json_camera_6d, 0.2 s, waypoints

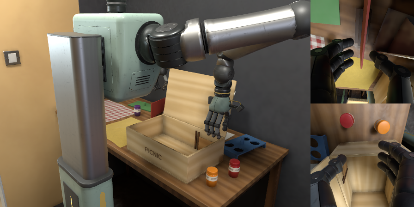R 258 108 1034, 0 95 30, -72 21 -66, 61, tips 0 -40 145, 23 38 147, 0 38 147, -23 38 147. L 34 -104 1681, 3 96 27, 80 14 -58, 29, tips 0 23 144, 23 -24 146, 0 -24 146, -23 -24 146. Base. Camera 1437, 0 -95 -32
{"right": {"position": [0.258, 0.108, 1.034], "rotation": [0.690, 0.218, -0.690, -0.724, 0.212, -0.657], "gripper": 0.061, "thumb": [0.000, -0.040, 0.145], "index": [0.023, 0.038, 0.147], "middle": [0.000, 0.038, 0.147], "ring": [-0.023, 0.038, 0.147]}, "left": {"position": [0.034, -0.104, 1.681], "rotation": [0.597, -0.233, 0.767, 0.801, 0.135, -0.583], "gripper": 0.029, "thumb": [0.000, 0.023, 0.144], "index": [0.023, -0.024, 0.146], "middle": [0.000, -0.024, 0.146], "ring": [-0.023, -0.024, 0.146]}, "base": [0.000, 0.000, 0.000]}

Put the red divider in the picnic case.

{"right": {"position": [0.257, 0.108, 1.033], "rotation": [0.690, 0.218, -0.690, -0.724, 0.213, -0.656], "gripper": 0.061, "thumb": [0.000, -0.040, 0.145], "index": [0.023, 0.038, 0.147], "middle": [0.000, 0.038, 0.147], "ring": [-0.023, 0.038, 0.147]}, "left": {"position": [0.035, -0.104, 1.681], "rotation": [0.597, -0.236, 0.767, 0.802, 0.137, -0.581], "gripper": 0.036, "thumb": [0.000, 0.028, 0.145], "index": [0.023, -0.027, 0.147], "middle": [0.000, -0.027, 0.147], "ring": [-0.023, -0.027, 0.147]}, "base": [0.000, 0.000, 0.000]}
